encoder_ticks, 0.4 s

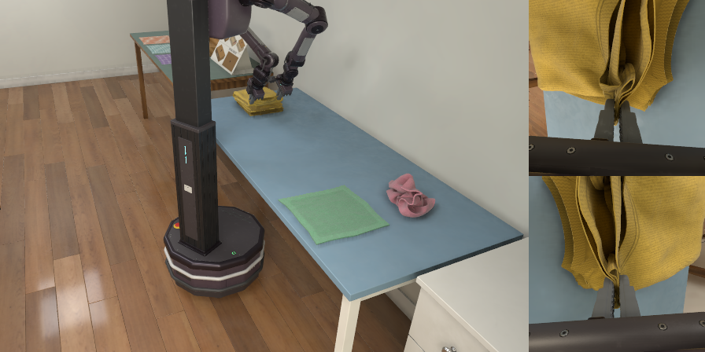R joints 65 20 -125 68 -10 -1 -12, 514 -31 856, 25 47 -85, 40 75 53, 6. L joints 59 -15 -129 58 -78 -30 151, 374 46 857, 25 47 -85, -40 -75 -53, 6. Torso joints 942. Base. Camera -1407 -1256 1686, 72 49 -50, 57 -82 2
2793,2279,621,2818,1936,2040,1914,6,2720,1881,582,2705,1164,1712,3760,6,942,0,0,2048

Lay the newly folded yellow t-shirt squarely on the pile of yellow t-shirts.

2787,2278,618,2809,1936,2046,1913,7,2694,1891,619,2685,1159,1672,3733,7,942,0,0,2048
